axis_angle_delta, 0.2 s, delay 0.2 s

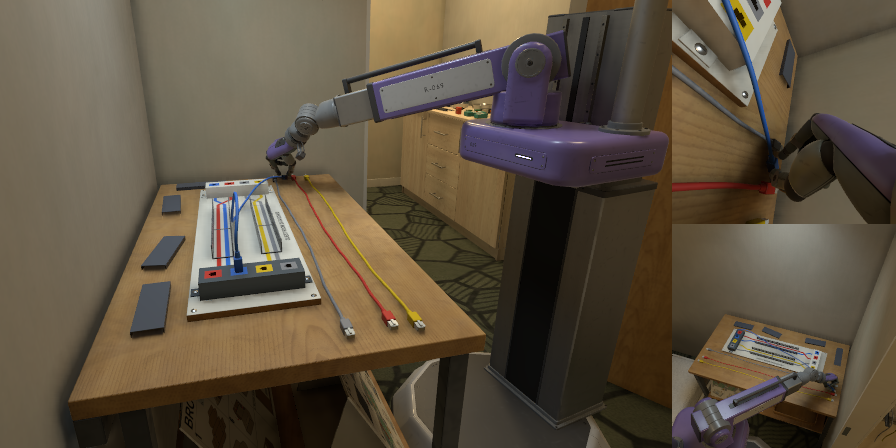R 447 -543 17, -32 -45 -83, 82 -58 0, 3, tips 15 32 122, 16 63 122, 6 36 87, -9 31 78, -18 32 70. Base. Camera 853 762 349, -38 -86 -35, -91 41 0

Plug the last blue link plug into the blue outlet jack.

position: 0.0 0.1 -1.1; gripper: 0.3; thumb: 0.0 0.0 0.0; index: 0.0 0.0 0.0; middle: 0.0 0.0 0.0; ring: 0.0 0.0 0.0; little: 0.0 0.1 0.1
base: 0.0 0.0 0.0
